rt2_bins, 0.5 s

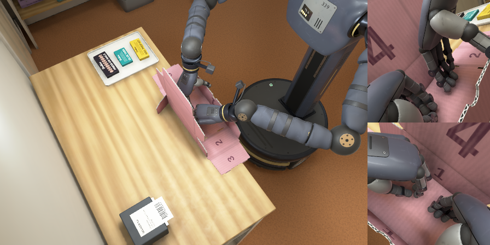R 537 -59 819, -45 15 -88, 89 22 -41, 90, tips 17 -8 124, 21 99 125, 4 96 125, -12 95 122, -28 99 105. L 578 11 798, 11 -29 -95, -77 58 -27, 1, tips 14 -40 123, 21 -56 126, 4 -56 125, -12 -57 122, -28 -58 109. Base. Camera 938 506 1891, -24 -41 -88, -86 52 -1

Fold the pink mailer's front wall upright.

0 128 128 128 128 128 128 59 127 130 128 128 128 128 127 130 128 127 131 127 128 128 128 120 152 172 126 136 155 25 128 151 124 128 100 128 128 101 128 128 101 128 127 102 128 128 128 128
